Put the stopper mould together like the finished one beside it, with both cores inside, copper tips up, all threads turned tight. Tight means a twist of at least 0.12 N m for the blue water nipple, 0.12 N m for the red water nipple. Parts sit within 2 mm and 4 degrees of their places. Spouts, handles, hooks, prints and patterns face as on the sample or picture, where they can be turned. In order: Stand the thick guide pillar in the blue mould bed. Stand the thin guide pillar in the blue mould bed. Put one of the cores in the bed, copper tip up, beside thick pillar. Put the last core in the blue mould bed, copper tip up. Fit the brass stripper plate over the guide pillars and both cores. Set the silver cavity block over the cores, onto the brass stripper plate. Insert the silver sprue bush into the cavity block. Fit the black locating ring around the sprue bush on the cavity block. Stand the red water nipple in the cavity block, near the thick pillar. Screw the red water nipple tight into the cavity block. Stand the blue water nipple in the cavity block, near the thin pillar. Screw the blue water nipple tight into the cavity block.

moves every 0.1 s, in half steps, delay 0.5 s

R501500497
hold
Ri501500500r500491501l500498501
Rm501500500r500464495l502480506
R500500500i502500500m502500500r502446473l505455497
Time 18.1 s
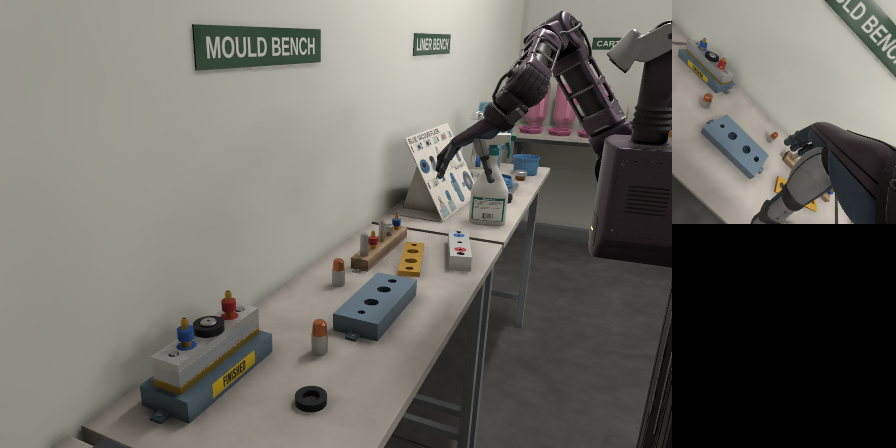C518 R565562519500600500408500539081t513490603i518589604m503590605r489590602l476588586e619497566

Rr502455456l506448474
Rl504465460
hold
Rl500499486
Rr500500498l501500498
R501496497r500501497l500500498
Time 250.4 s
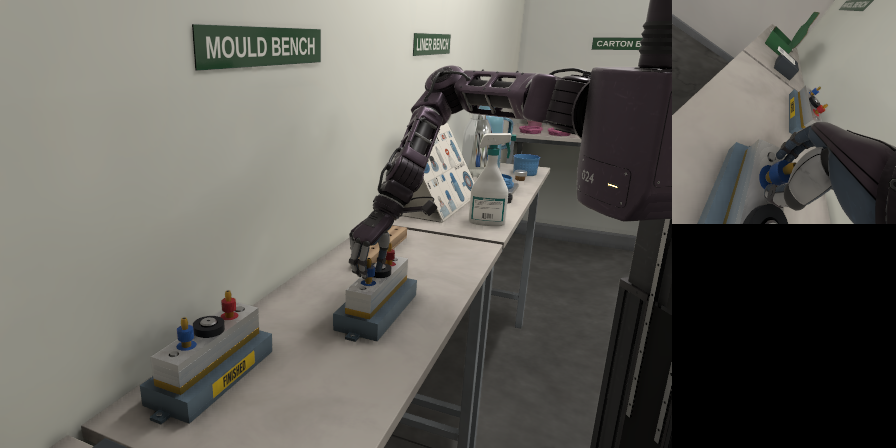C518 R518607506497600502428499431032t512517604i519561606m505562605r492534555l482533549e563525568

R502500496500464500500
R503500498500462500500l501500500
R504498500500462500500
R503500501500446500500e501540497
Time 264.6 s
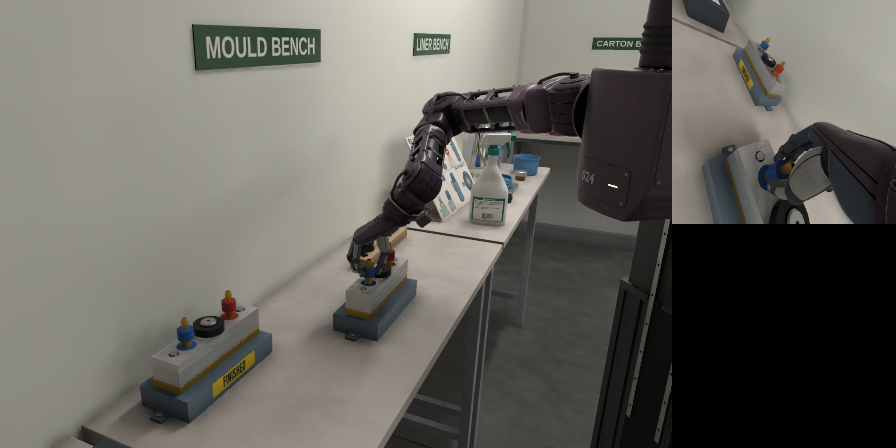C518 R517608506499600503400499499019t512523605i520554605m505556605r492536547l482535543e562538566

R501498502503572498500t501515496i499492498m500490496r500500499l500500499
R500496504504574500500t501518494i499491497m499487495r500500498e445430403
R502496503504568500500e461452414
R502496503502554499500t500514495i499493498m499489496r500501498l500501498e476470438
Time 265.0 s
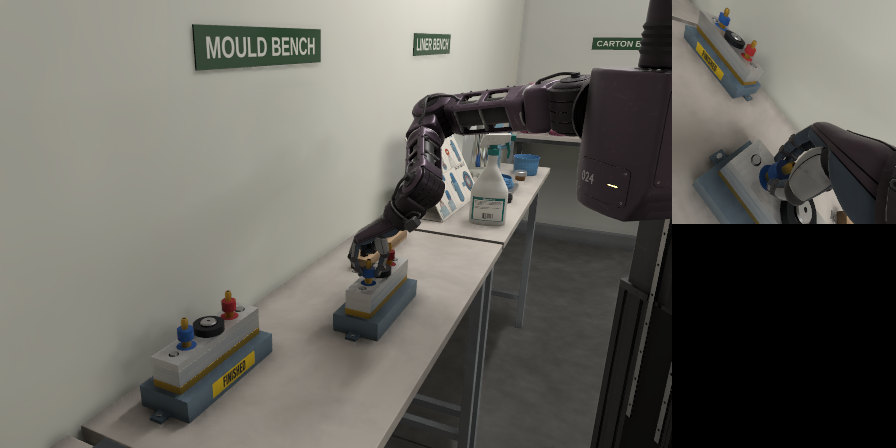C518 R517608506500600502405499530020t513524604i520554605m505557606r492535550l482534545e556538560

R504496502502530499500t499508498i499497500m500494498
Rt498508498
Rr499501499
R504498500t497507498i500498499m500495498
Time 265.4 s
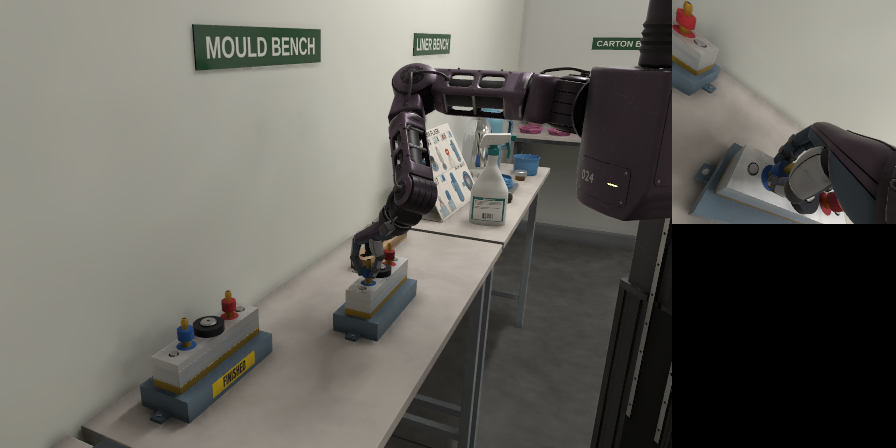C518 R516608506501600502428500570016t514526604i520552605m505557605r492535549l482534545e542522542

Rt497505499m500497499
Rt499502500i500499500m500499500r501500500
R504498500500496500500t500499500i500501500m500501500
R504498500500490500500t500497500i499503500m500503500
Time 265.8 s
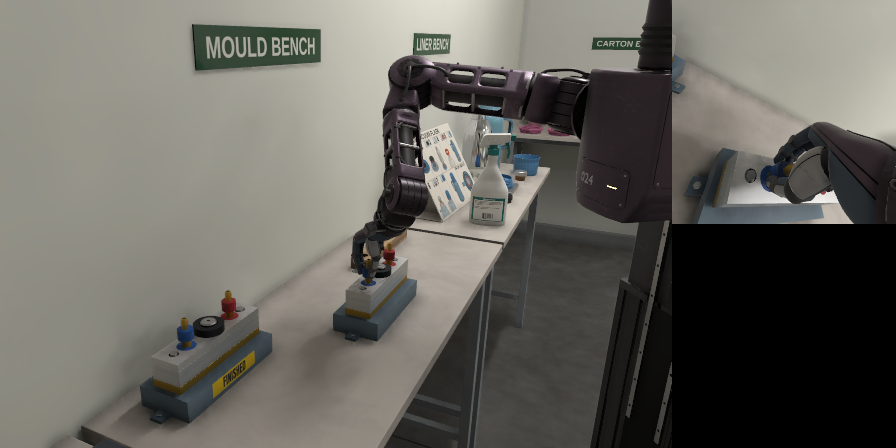C518 R516608506502600502443499582017t515525604i520552605m505557606r492536548l482535543e538518534

R504498500500482500500t500495500i499505500m500505500
R504498500500462500500t499493500i500509500m500506500r500498503l500499502
R503498498500440500500t498494500i500509500m500502500r499499503l500498504
R503500498500416500500t498497500i500504500l501498504
R505500497500396500500r499499505l500500502
R505498497500386500500i500498500l500500501
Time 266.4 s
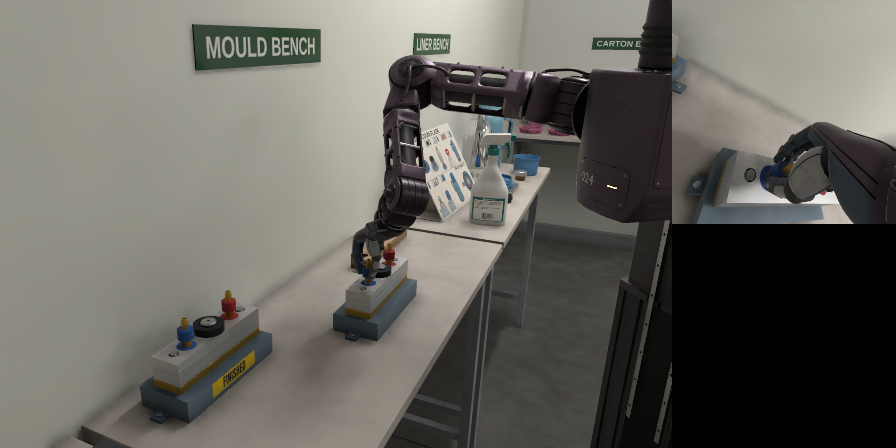C518 R516608506502600502441499581020t515524605i520554605m505558606r492536547l482535543e539518534

R506498499500382500500r500499504l500500501
R505498502500380500500
R505500502498382501500l501500501
R503498501498406501500l501500501
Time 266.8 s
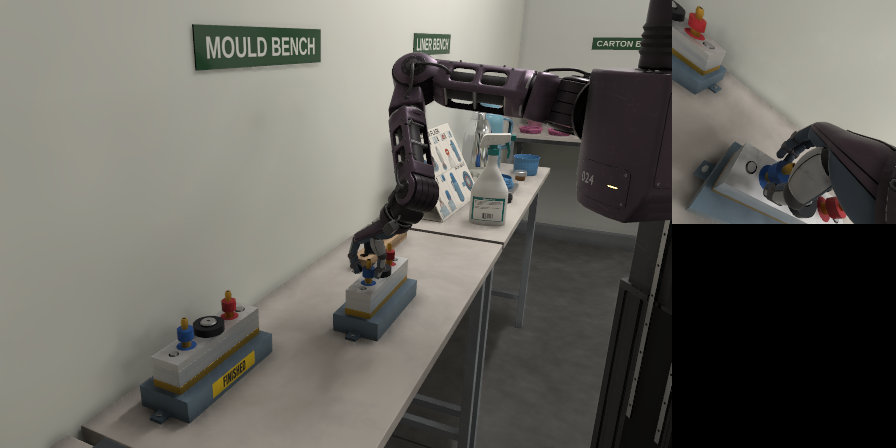C518 R517608506501600503415500553033t514517605i520563605m505562606r492535550l482533546e541517540

R500498500498434501500l500500501
R499498498498452501500l500500502
R501500497500458500500
R502500499500458500500
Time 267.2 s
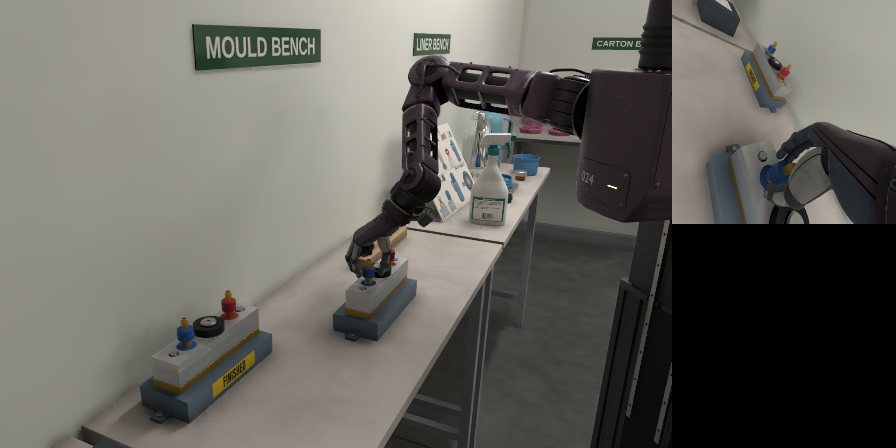C518 R518608506500600504403500477032t513517605i520561605m505562606r491534555l482533548e554519559

R502500499500458500500
R500498500500462500500
R500498500501464502500
R501500497501464502500
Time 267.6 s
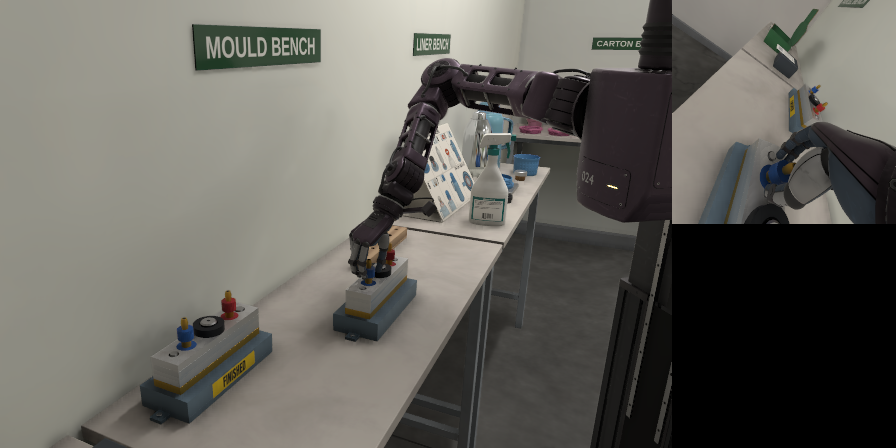C518 R518608506498600502427500432032t513517605i520561605m505562606r492534555l482533549e561521566

R502500496500464500500
R503498498499464498500
R504498500500462500500
R503500501500444500500e500540496
